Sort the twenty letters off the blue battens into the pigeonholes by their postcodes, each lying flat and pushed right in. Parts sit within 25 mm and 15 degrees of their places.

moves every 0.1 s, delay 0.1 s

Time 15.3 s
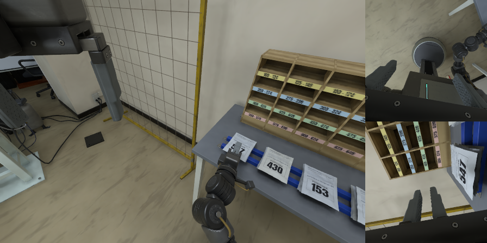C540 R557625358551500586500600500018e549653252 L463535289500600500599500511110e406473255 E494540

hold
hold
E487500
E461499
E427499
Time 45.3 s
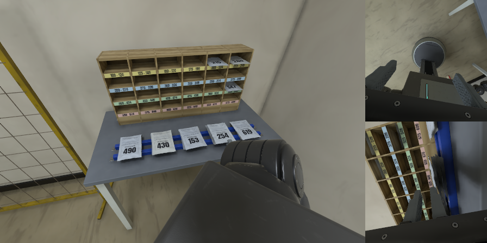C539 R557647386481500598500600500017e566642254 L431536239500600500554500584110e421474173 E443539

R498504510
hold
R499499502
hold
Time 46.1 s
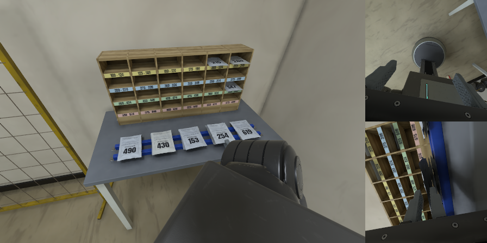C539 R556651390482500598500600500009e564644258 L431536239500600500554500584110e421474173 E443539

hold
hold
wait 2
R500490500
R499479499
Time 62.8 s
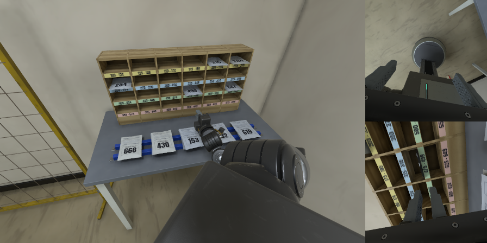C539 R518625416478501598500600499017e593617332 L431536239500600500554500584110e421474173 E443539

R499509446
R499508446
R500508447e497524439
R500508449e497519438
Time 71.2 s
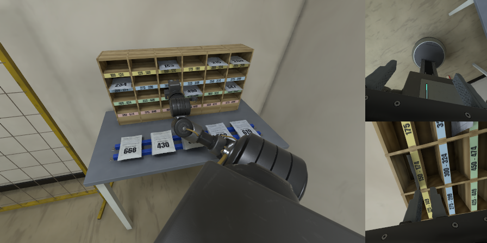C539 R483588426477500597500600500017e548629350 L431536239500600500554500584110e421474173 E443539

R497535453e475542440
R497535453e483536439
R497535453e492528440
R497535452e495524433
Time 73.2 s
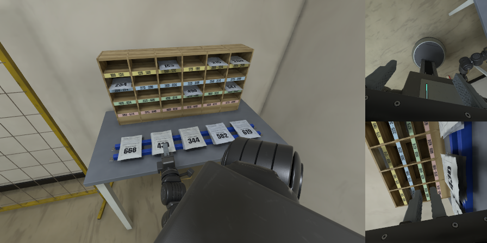C539 R478636367478500598500600500017e549653281 L431536239500600500554500584110e421474173 E443539

R495539505
R495526511
R496512512
R497504510499500500500
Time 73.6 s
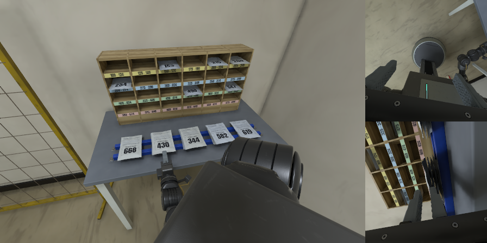C539 R476650370478499598500600501017e549653282 L431536239500600500554500584110e421474173 E443539

R498500506
hold
R500500500
R500500499500500500483
hold
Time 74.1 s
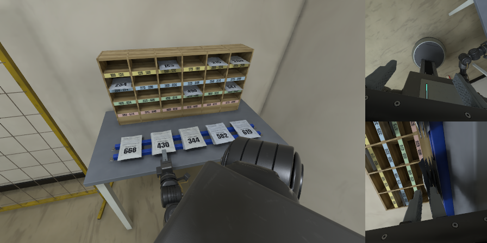C539 R476650372478500598500600500017e548653284 L431536239500600500554500584110e421474173 E443539

hold
hold
hold
hold
R501493500e500500503
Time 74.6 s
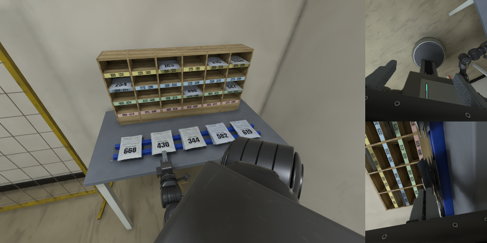C539 R476650372478500598500600500003e548653284 L431536239500600500554500584110e421474173 E443539

R501483499e499500504
R500469500e495500503
R498460503e488502504
R492457512e478503513
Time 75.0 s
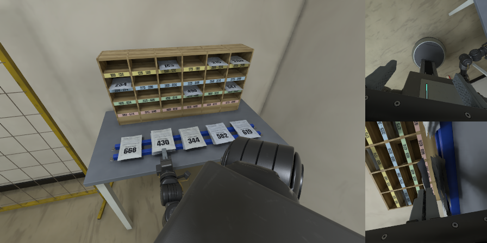C539 R476644371478500598500600500003e548654285 L431536239500600500554500584110e421474173 E443539

R486461523
R481467533
R479473537
R478474539
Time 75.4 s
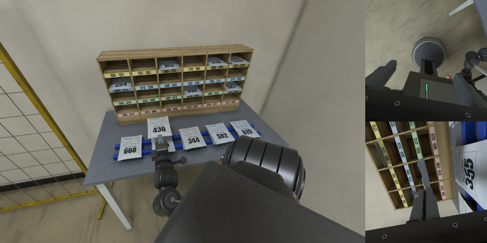C539 R470628380478500598500600500003e537655293 L431536239500600500554500584110e421474173 E443539

R478474538
R478474537
R480477534e473489535
R485483527e481490528
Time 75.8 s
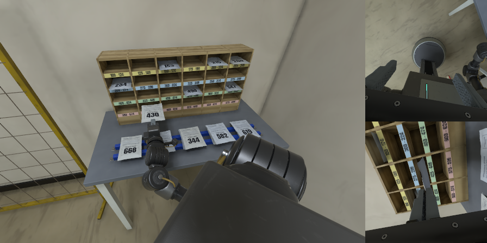C539 R461618396478500598500600500003e522653308 L431536239500600500554500584110e421474173 E443539

R489489518e487493519
R495494508
hold
hold
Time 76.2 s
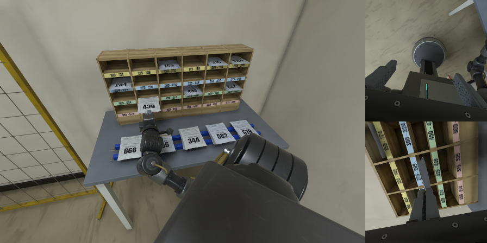C539 R456612404478500598500600500003e516650316 L431536239500600500554500584110e421474173 E443539

hold
hold
hold
R498500507
R496501516
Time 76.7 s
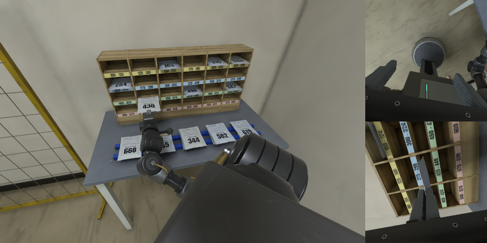C539 R456612404478500597500600500003e516650316 L431536239500600500554500584110e421474173 E443539

R494502529
R492503540
R490504547
R489506548
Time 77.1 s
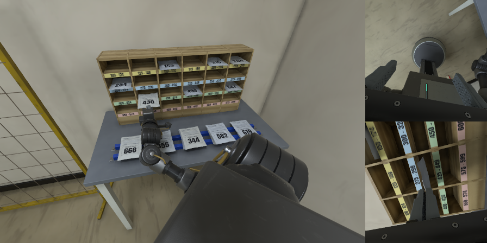C539 R453613417478500598500600500003e516647324 L431536239500600500554500584110e421474173 E443539

R490508546
R491510543
R492511539
R492511535e493486519
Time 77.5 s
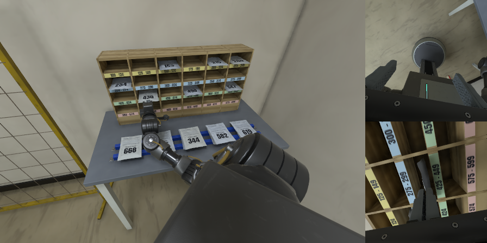C539 R449617436478500598500600500003e513641334 L431536239500600500554500584110e421474173 E443539

R494507526
R497504516500500500514
R499501507
hold
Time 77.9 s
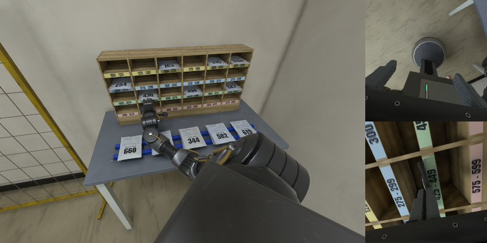C539 R447620445478500598500600500011e510636340 L431536239500600500554500584110e421474173 E443539

hold
hold
hold
R501500492
R504500482
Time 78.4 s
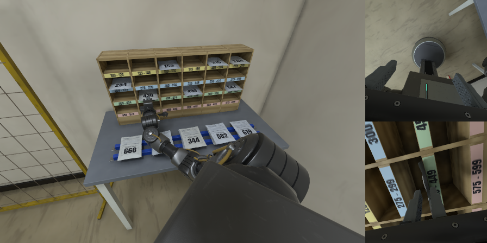C539 R447620446478500598500600500017e510636340 L431536239500600500554500584110e421474173 E443539

R508501469
R512502459
R515505453e521519473
R519507451500500500500e524519471
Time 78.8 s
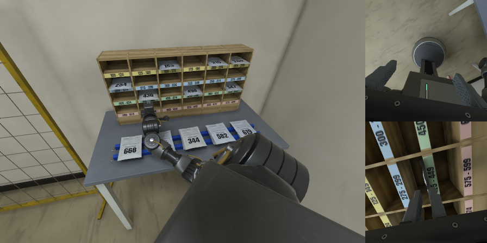C539 R450620434478500598500600500017e514641334 L431536239500600500554500584110e421474173 E443539

R521508452e523518469
R521509451e522517465
R521508451
R521508451
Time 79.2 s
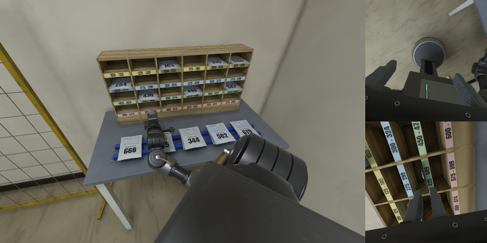C539 R458623414478500597500600500017e524649321 L431536239500600500554500584110e421474173 E443539

R521508451
R521508452
R521509452
R521509452e524504458
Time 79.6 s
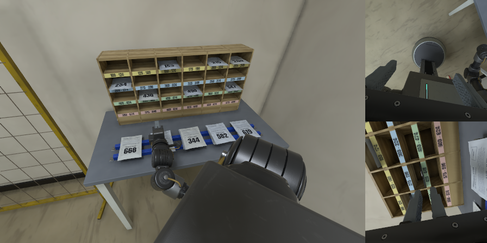C539 R467626395478500597500600500017e533654305 L431536239500600500554500584110e421474173 E443539

R520508452e525501459
R519507455e524499459
R515506466
R510505477
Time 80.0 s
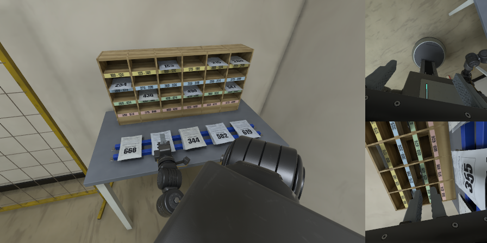C539 R476630375478500597500600500017e543654288 L431536239500600500554500584110e421474173 E443539

R504502489
R501501496
hold
hold
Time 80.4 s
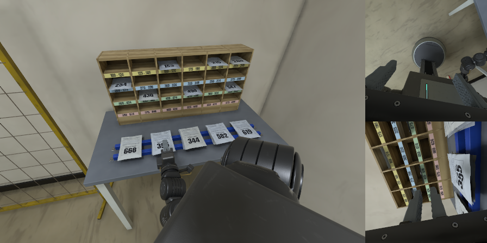C539 R478631369478500598500600500017e546654282 L431536239500600500554500584110e421474173 E443539

hold
R500506500
R499514500500499500500
R498525499
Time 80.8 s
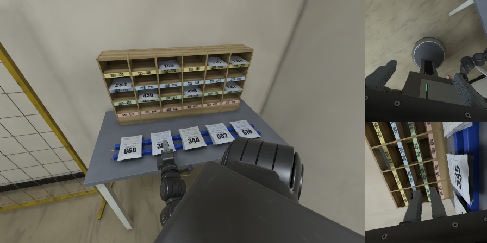C539 R478632369478500598500600500017e546654281 L431536239500600500554500584110e421474173 E443539

R497534499500499500500
R497540499500499500500
R497539500500498500500
R497529505
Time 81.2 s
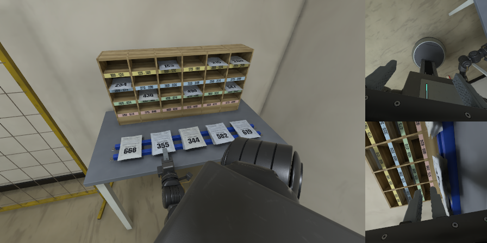C539 R477647369476500597500600500017e550653281 L431536239500600500554500584110e421474173 E443539

R496518511
R496507512
R497502510
hold
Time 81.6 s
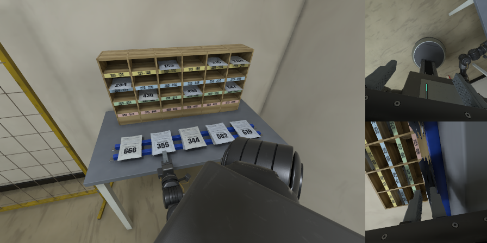C539 R476653372475500597500600500017e550653284 L431536239500600500554500584110e421474173 E443539

R500499502
hold
R500500500500500500483
hold
hold
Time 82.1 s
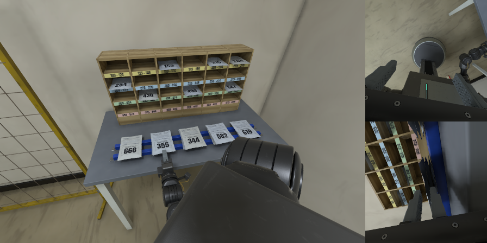C539 R475653374475500597500600500017e550653285 L431536239500600500554500584110e421474173 E443539

hold
hold
hold
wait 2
R500491500e501500504
